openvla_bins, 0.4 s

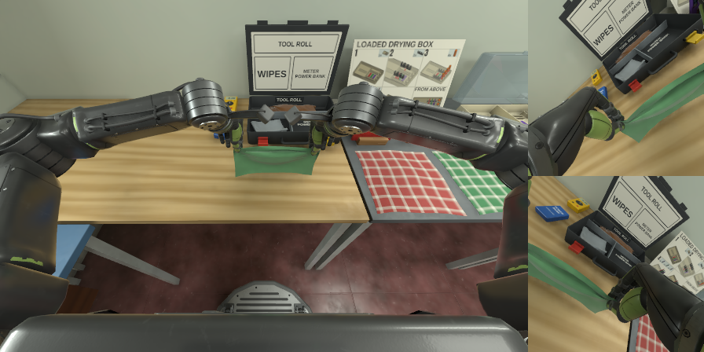R 140 -82 529, 0 58 82, 1 -82 58, 0, tips 16 31 123, 21 45 124, 4 45 125, -13 47 122, -28 49 109. L -75 -88 534, 1 59 81, -7 81 -59, 0, tips 15 -36 125, 21 -49 125, 7 -50 125, -13 -47 121, -27 -49 109. Base. Head 0 52. Camera 504, 0 -61 -79

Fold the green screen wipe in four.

86 118 133 132 127 126 0 128 128 128 128 128 128 128 128 128 128 128 128 128 128 128 86 120 133 130 127 126 0 128 128 128 128 128 128 128 128 128 128 128 128 128 128 128 128 128 128 128 128
